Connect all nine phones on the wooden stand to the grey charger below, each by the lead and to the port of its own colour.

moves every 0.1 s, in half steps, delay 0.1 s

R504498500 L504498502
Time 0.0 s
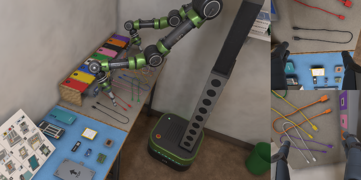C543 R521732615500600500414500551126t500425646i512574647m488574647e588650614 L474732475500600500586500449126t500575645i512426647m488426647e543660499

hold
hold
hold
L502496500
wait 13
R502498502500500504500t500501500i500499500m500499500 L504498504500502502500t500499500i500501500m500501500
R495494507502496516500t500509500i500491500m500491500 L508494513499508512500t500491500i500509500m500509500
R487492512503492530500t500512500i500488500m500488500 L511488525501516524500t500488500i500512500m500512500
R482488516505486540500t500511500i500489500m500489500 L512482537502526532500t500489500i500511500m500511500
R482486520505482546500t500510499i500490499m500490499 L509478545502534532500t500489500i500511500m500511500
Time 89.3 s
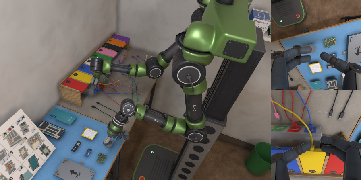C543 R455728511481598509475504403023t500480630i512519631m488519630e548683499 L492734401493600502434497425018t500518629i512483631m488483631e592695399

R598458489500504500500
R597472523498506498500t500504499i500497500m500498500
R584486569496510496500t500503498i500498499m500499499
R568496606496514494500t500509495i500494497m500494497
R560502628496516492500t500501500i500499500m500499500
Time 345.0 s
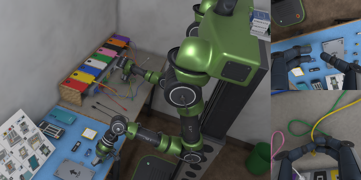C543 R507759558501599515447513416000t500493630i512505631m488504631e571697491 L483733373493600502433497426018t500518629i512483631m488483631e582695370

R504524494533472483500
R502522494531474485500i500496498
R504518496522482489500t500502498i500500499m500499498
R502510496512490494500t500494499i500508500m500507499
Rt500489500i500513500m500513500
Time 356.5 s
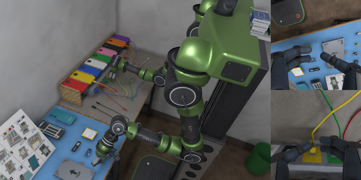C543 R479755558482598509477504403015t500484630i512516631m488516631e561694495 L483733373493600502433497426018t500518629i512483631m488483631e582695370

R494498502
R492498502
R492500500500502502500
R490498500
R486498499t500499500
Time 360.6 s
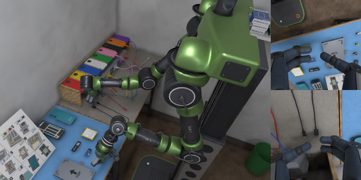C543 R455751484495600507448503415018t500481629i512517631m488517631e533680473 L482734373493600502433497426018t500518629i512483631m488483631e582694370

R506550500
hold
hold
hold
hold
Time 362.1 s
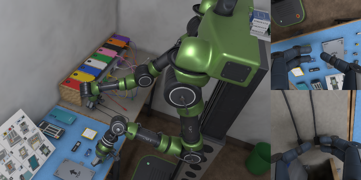C543 R454760485496600507449504414018t500481629i512517631m488517631e529677473 L483734373493600502433497426018t500518629i512483631m488483631e582694370

R500516500
R502516500
hold
R502506500
hold
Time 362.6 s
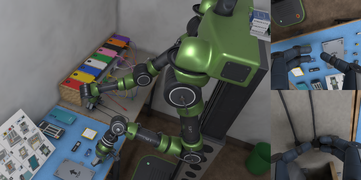C543 R454763485496600507450504414018t500481629i512517631m488517631e528675473 L483734373493600502433497426018t500518629i512483631m488483631e582694370

Rt500504500i500496500m500496500
Rt500505500i500495500m500495500
Rt500505500i500495500m500495500
Ri500495500m500495500
Rt500503498i500497498m500497498
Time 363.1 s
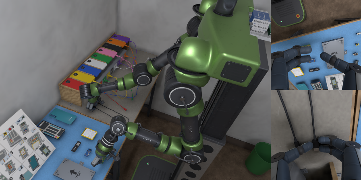C543 R454763484496600507450504414011t500485630i512513631m488513631e527675473 L483734373493600502433497426018t500518629i512483631m488483631e582694370

R504498502
hold
Rt500504498
Rt500503499i500498499
hold
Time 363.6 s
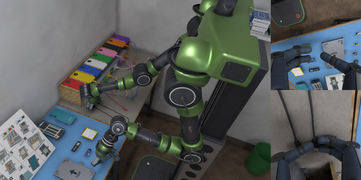C543 R454763485496600507450504414007t500488628i512512630m488512630e528675473 L483734373493600502433497426018t500518629i512483631m488483631e582694370

Rt500503499i500497499m500497499
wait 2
Rt500504498i500495498m500496498
hold
Rt500505498m500495498
hold
Rt500506497i500494497m500494497
hold
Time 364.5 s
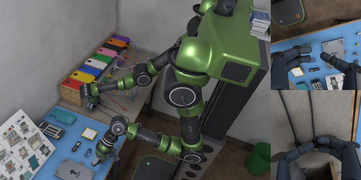C543 R454763485496600507450504414007t500488628i512512630m488512630e527675473 L483734373493600502433497426018t500518629i512483631m488483631e582694370

Rt500507496i500493497m500493497
hold
Rt500509495i500492496m500492496
hold
R504492500
R508474498t500510494i500491495m500491495
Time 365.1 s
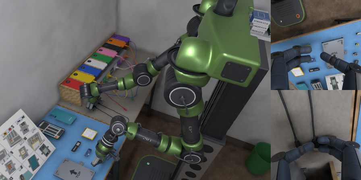C543 R454763485496600507450504414007t500488628i512512630m488512630e528675473 L483734373493600502433497426018t500518629i512483631m488483631e582694370

R518448497498498502500
R534424493498494504500t500512493i500490495m500490495
R556412494498490508500
R580408501500484512500t500513491i500489494
R602410510501480516500m500489494
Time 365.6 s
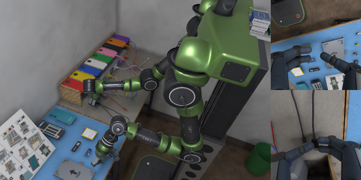C543 R461749484492599505454501411007t500487629i512512630m488511630e544687474 L483734373493600502433497426018t500518629i512483631m488483631e582694370

R615418523503478514500
R621426535506480510500t500515490i500488494m500488494
R622440555506484504500
R617454573506488498500t500515489i500487493m500488493
R609470588504492494500
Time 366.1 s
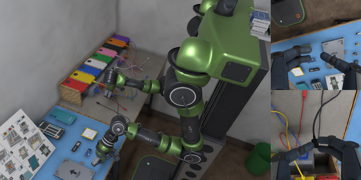C543 R484734492484599506466501406007t500487629i512511631m488511631e572698477 L483733373493600502433497426018t500518629i512483631m488483631e582695370

R598482602502498490500t500516488i500487492m500487492
R586494613500502488500
R573502623498506488500t500517487i500486491m500486491
R557510630498506488500
R545518636498506490500
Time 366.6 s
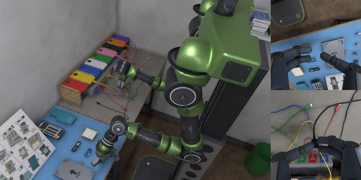C543 R501733515491599506466502406007t500487629i512511631m488511630e582700480 L483733373493600502433497426018t500518629i512483631m488483631e582695370

R533524637498506494500t500518486i500485491m500485491
R523528639500504496500
R512530641t500519485i500484490m500484490
R500532640
R487536638
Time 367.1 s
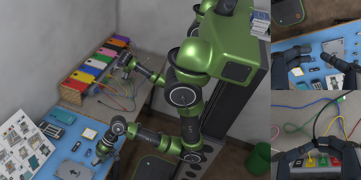C543 R506739544495600505464502407007t500487629i512511631m488511630e578699486 L483733373493600502433497426018t500518629i512483631m488483631e582695370

R471540633504500498500
R453544626510500494500
R440546612514500491500
R424548587518500489500
R417548563518500491500
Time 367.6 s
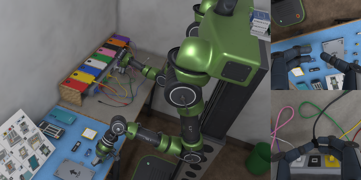C543 R497748569500599510464509407007t500487629i512511631m488511630e562693498 L483733373493600502433497426018t500518629i512483631m488483631e582695370

R422542541514500493500
R439532526
R461518512
hold
hold
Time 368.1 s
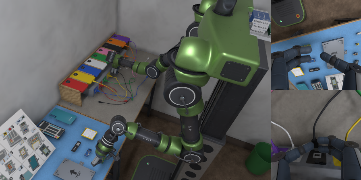C543 R485755575504599516464516408007t500487629i512511631m488511630e549686505 L483734373493600502433497426018t500518629i512483631m488483631e582694370

hold
hold
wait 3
R500498498
hold
hold
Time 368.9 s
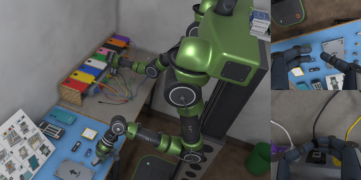C543 R485755575503599516464516408007t500487629i512511631m488511630e549686505 L483733373493600502433497426018t500518629i512483631m488483631e582694370

hold
R494496502504500500500
R486496503508500500500
R484496503
R486498501
R490498502
R490498504
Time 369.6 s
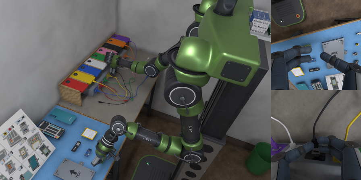C543 R482755575503598520464519409007t500487629i512511631m488511630e546684505 L483733373493600502433497426018t500518629i512483631m488483631e582694370

R492496504
R492496504
R490496504
R488496504
hold
